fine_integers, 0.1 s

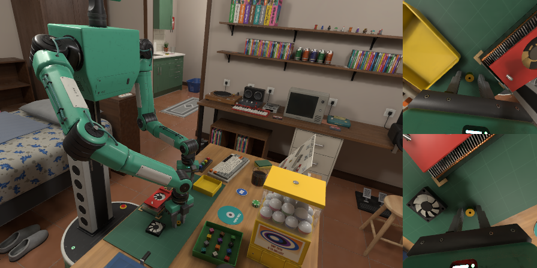R 597 -156 18, 0 0 -100, 38 93 0, 31. L 488 104 21, 1 0 -100, -82 -58 -1, 40. Camera 963 -807 773, -38 83 -41, 89 45 8
59730,-15596,1793,-6029,-30800,-5,3146,48769,10391,2126,-27857,14388,-79,4038

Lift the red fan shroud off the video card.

59735,-15618,3315,-6564,-30690,125,3149,48867,10457,3679,-27855,14385,-89,4038
